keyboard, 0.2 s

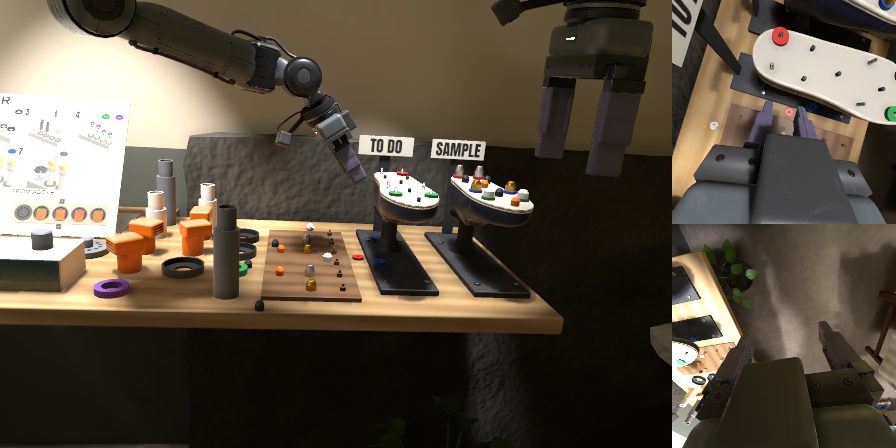R 244 60 522, 0 100 0, 8 0 -100, 94. L 48 181 1001, 54 83 10, 21 -2 -98, 32. Base. Camera 345, 2 27 96, 100 -6 0

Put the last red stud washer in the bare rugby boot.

L> a9 f39 s12 i1 e3 l4
